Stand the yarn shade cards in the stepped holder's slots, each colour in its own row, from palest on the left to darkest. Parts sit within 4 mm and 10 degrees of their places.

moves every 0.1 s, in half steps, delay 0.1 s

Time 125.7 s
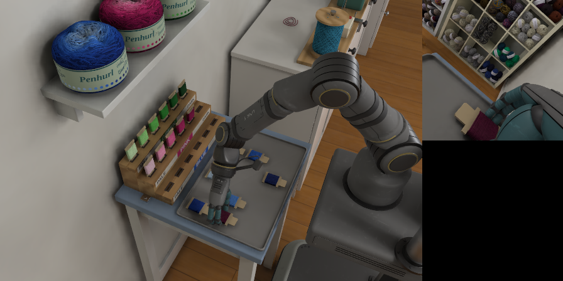C547 R507727391509599491454496411032t513516605i518561605m504561605e559622401

R501496502503500505500t501516496i499490497m500496498
R503486505507500512500
R503468517511500524500t501516497i499489498m500494499
R505452534516500532500
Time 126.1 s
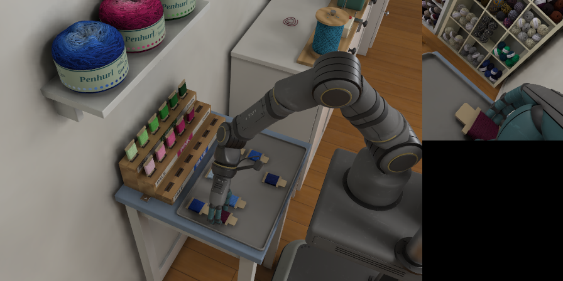C547 R507726392505600494454497411030t513518604i517560605m504561605e562619401

R504442557520502539500t501511498i500493498m500496499
R502440579521504541500t501510498i500493498
R501440600522504543500t500509498i500494498m500497499
R499442617522506540500i500494499
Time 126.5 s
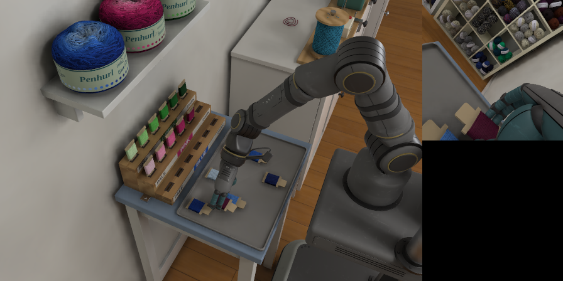C547 R507718400485599503454496411030t513518604i517560605m504560605e571613403

R496446625522504540500
R495450631522504540500t501510498
R493454632523504542500t501511498i500493499
R492460630525502541500
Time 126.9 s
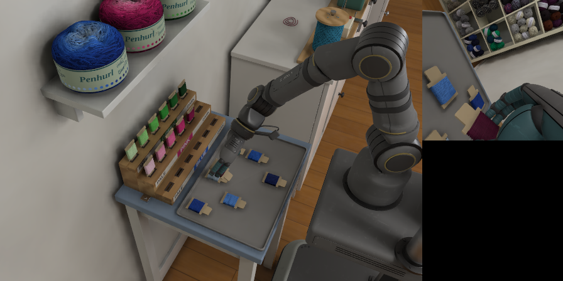C547 R505707423460590517452496412030t513518604i517560605m504561605e580609409

R490464631525500541500
R487470629525498541500
R483474631523498542500
R480478630523496542500
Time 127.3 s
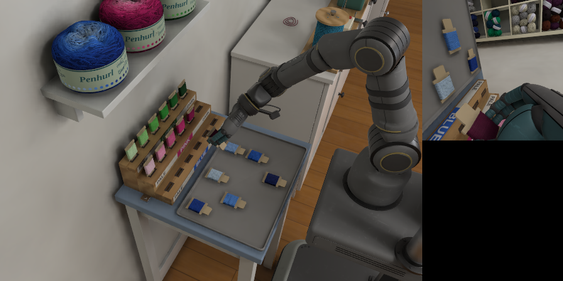C547 R503702442443577528453497412030t513518604i518560605m504561605e579610413

R478484629523496542500t500510499i500494499
R473492625523494542500t501511498i500493498
R466502612523494542500
R463512598523494542500
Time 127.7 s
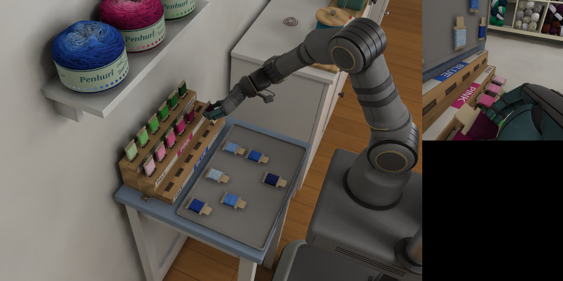C547 R499698463426557535456497410030t513518605i518560605m504561605e571616422

R463520573522496543500t501512497e453570560
R467526552522496543500m500496499
R475526530519498538500t501513497i500492498
R485520515515500531500t501514497i499491498
